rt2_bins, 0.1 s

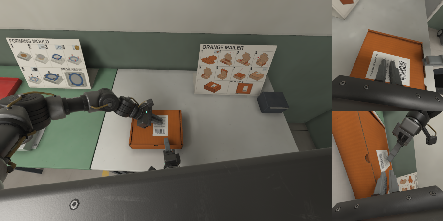R 337 -34 112, 98 4 -22, 21 1 98, 8. L 447 -14 104, -8 -70 -71, -99 12 0, 10. Base. Head -7 60. Camera 118 -7 791, 49 -6 -87, -12 -99 0

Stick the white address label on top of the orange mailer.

0 123 113 134 127 127 136 178 128 129 125 128 128 128 232 128 128 128 128 128
